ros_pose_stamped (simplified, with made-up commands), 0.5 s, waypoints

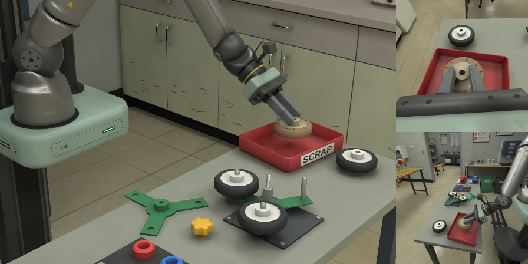R 533 344 86, 80 10 -60, 13 -99 0, 26. Camera 1283 -805 662, -61 67 -42, 74 67 0
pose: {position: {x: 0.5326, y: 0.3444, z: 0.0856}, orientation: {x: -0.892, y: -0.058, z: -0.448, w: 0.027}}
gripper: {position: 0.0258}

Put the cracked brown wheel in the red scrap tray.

pose: {position: {x: 0.5315, y: 0.3428, z: 0.0524}, orientation: {x: -0.891, y: -0.058, z: -0.449, w: 0.027}}
gripper: {position: 0.0001}
